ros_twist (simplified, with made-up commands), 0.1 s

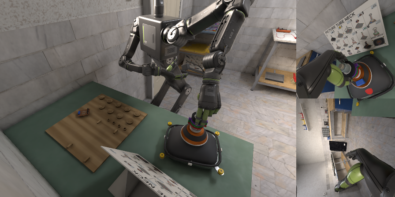R 15 257 244, -93 11 34, -12 80 -59, 96, tips 15 -12 123, 21 106 124, 4 106 125, -13 107 122, -28 104 102. L 251 624 236, 1 -1 -100, -73 -68 0, 51, tips 14 -15 124, 24 -81 125, 6 -81 125, -10 -41 57, -21 -40 52. Base. Camera 629 858 650, -40 -68 -62, -85 53 -3

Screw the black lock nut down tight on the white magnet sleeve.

right_twist: {linear: {x: 0.000, y: 0.000, z: 0.000}, angular: {x: 0.00, y: 0.00, z: 0.00}}
right_gripper: {position: 0.096}
right_thumb: {thumb_x: 0.000, thumb_y: 0.000, thumb_z: 0.000}
right_index: {index_x: 0.000, index_y: 0.000, index_z: 0.000}
right_middle: {middle_x: 0.000, middle_y: 0.000, middle_z: 0.000}
right_ring: {ring_x: 0.000, ring_y: 0.000, ring_z: 0.000}
right_little: {little_x: 0.000, little_y: 0.000, little_z: 0.000}
left_twist: {linear: {x: 0.000, y: 0.000, z: 0.000}, angular: {x: 0.00, y: 0.00, z: 0.00}}
left_gripper: {position: 0.036}
left_thumb: {thumb_x: -0.001, thumb_y: 0.015, thumb_z: 0.004}
left_index: {index_x: 0.000, index_y: -0.020, index_z: -0.002}
left_middle: {middle_x: 0.000, middle_y: -0.018, middle_z: 0.006}
left_ring: {ring_x: 0.000, ring_y: 0.000, ring_z: 0.000}
left_little: {little_x: -0.004, little_y: -0.010, little_z: -0.007}
cmd_vel: {linear: {x: 0.000, y: 0.000}, angular: {z: 0.00}}
